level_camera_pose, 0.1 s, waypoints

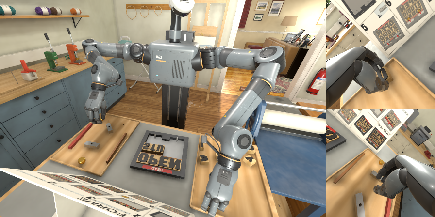R -285 426 547, 0 100 1, -21 1 -98, 18, tips 17 29 124, 25 64 124, 6 64 124, -13 40 67. L 163 505 233, 0 100 0, 46 0 89, 38, tips 17 -19 123, 26 -74 124, 6 -74 125, -13 -40 65. Base. Camera 538, 1 55 84, 100 -2 0
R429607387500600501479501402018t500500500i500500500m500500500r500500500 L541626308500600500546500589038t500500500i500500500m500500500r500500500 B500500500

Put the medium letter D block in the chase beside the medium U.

R429607387500600502479502402019r500499500 L541624308500600500547500589023t501487498i499507499m500507498r500500496
